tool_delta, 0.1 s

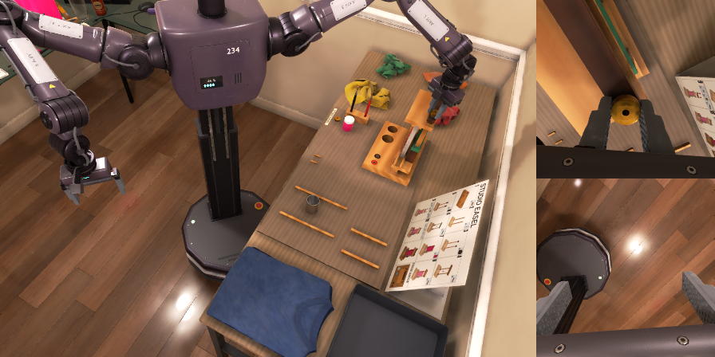R -436 841 574, 0 100 0, -95 0 -30, 110. L 627 876 981, 0 100 -1, 45 -1 -89, 27. Base. Camera 2000, 3 80 61, 100 -3 0

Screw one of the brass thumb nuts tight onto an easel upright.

R500500500500500500500 L500500500499501553473 B500500500
